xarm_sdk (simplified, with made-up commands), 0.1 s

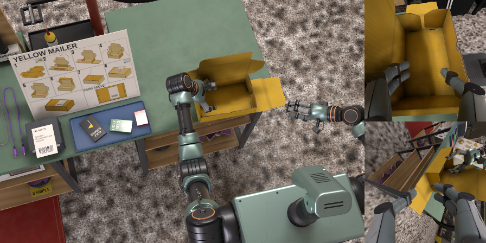R 468 -224 928, 43 71 -56, 29 48 83, 34, tips 0 -26 146, 12 25 147, -12 25 147. L 595 49 903, 0 -59 -81, -99 13 -9, 63, tips 0 40 145, 12 -39 146, -12 -39 147. Base. Camera -49 377 2583, 32 -11 -94, -22 -97 4
right.set_servo_cartesian([467.7, -224.1, 927.7, 123.7, 0.0, 149.1])
right.set_gripper_position(228)
right.move_thumb(0.0, -25.9, 145.7)
right.move_index(11.5, 24.8, 147.0)
right.move_middle(-11.5, 25.1, 147.0)
left.set_servo_cartesian([594.8, 49.0, 903.1, -173.4, -35.7, -101.5])
left.set_gripper_position(423)
left.move_thumb(0.0, 40.4, 145.4)
left.move_index(11.5, -39.5, 146.4)
left.move_middle(-11.5, -39.4, 146.6)
base.move(0.0, 0.0, 0.0)

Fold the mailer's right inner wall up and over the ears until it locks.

right.set_servo_cartesian([467.9, -224.3, 927.6, 123.7, 0.0, 149.1])
right.move_thumb(0.0, -26.2, 145.7)
right.move_index(11.5, 24.7, 147.0)
left.set_servo_cartesian([594.9, 41.6, 872.9, -173.3, -35.6, -101.8])
left.set_gripper_position(424)
left.move_thumb(0.0, 40.6, 145.4)
left.move_index(11.5, -39.5, 146.3)
left.move_middle(-11.5, -39.4, 146.3)
